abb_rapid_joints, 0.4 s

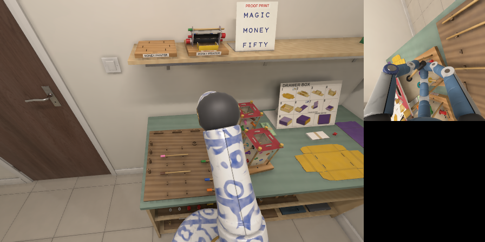R joints -17 39 -20 100 -28 69 -21, 452 -133 944, -35 -61 -71, 67 37 -64, 5, tips 0 -20 146, 6 3 146, -5 2 145. Torso joints 533. Base. Head -2 43. Camera 23 149 1563, 73 -2 -68, -3 -100 0
MoveAbsJ [-17.3,39.2,-20.0,100.1,-27.5,68.6,-21.3], vmax, fine, tool0;
g_MoveTo 5.5;
Set_thumb [0.0,-19.9,146.2];
Set_index [6.3,3.2,145.9];
Set_middle [-4.8,2.3,145.5];
Set_torso [533.4];
Set_base [0.0,0.0,0.0];
Set_head [-1.6,43.2];

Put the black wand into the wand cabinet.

MoveAbsJ [-16.0,40.0,-20.3,98.7,-27.9,68.2,-22.6], vmax, fine, tool0;
g_MoveTo 3.9;
Set_thumb [0.0,-8.2,141.2];
Set_index [-8.7,-5.7,135.8];
Set_middle [9.9,-5.5,135.5];
Set_head [-1.7,43.1];
